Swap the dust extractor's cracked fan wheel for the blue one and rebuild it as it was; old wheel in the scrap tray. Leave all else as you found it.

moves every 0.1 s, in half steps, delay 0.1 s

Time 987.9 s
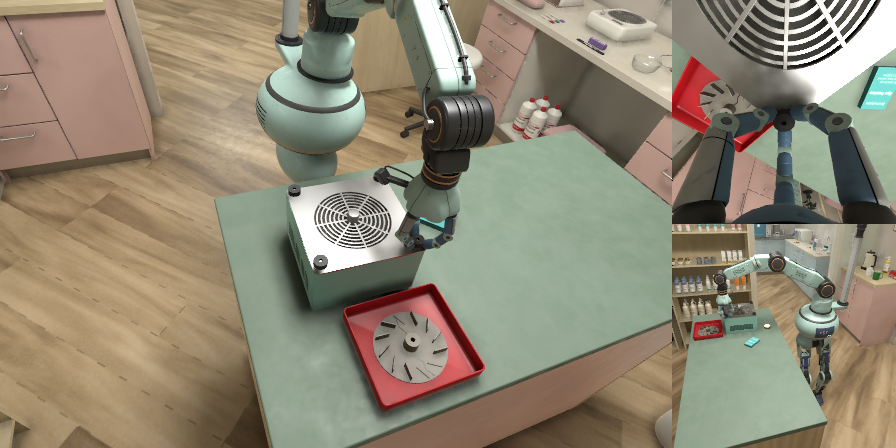C548 R548640370500600500592500540019t500482646i516508646m485509646e529554452

R500498500500614500500m514489491
R501500499500614500500i483494491
R501500499500610500500
R500498500500612500500
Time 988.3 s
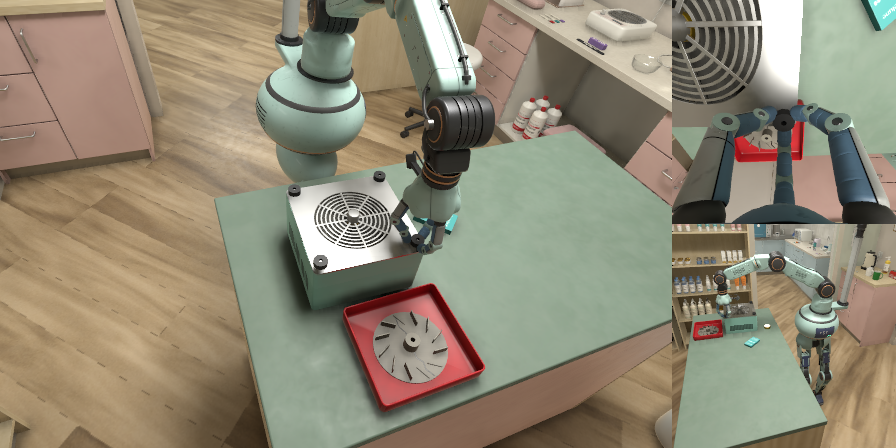C548 R548640370500600500591500458019t500482646i515508646m485509646e529554452

R500500500500612500500
R500500500500610500500
R500498500500610500500
R500500500500610500500
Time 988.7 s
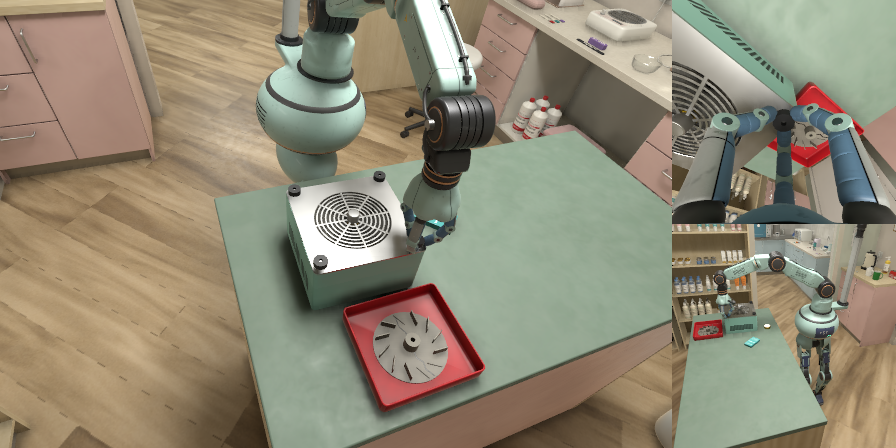C548 R548640370500600500531500405019t500482646i515508646m485509646e529554452

R500500500500614500500
R500498500500614500500
R500498500499610501500
R499500501499612501500
